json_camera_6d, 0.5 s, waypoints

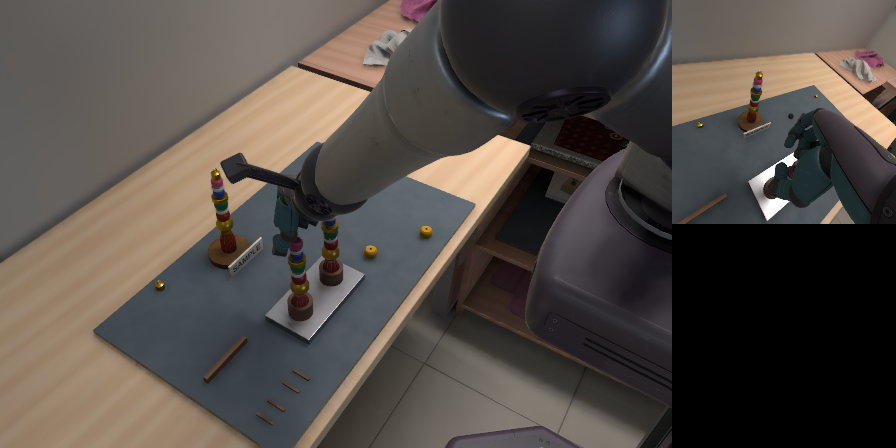R -80 18 822, -30 71 64, -5 -68 73, 11, tips 17 28 106, 18 66 107, 6 43 73, -10 40 65, -22 39 58. Base. Camera 1512, -1 -73 -68
{"arm": {"position": [-0.080, 0.018, 0.822], "rotation": [-0.951, -0.194, -0.239, -0.045, -0.681, 0.731], "gripper": 0.011, "thumb": [0.017, 0.028, 0.106], "index": [0.018, 0.066, 0.107], "middle": [0.006, 0.043, 0.073], "ring": [-0.010, 0.040, 0.065], "little": [-0.022, 0.039, 0.058]}, "base": [0.000, 0.000, 0.000]}

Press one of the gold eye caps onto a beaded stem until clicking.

{"arm": {"position": [-0.233, 0.030, 0.883], "rotation": [-0.779, 0.184, -0.599, -0.587, -0.549, 0.595], "gripper": 0.012, "thumb": [0.017, 0.028, 0.106], "index": [0.018, 0.066, 0.107], "middle": [0.006, 0.043, 0.074], "ring": [-0.010, 0.040, 0.066], "little": [-0.021, 0.039, 0.059]}, "base": [0.000, 0.000, 0.000]}
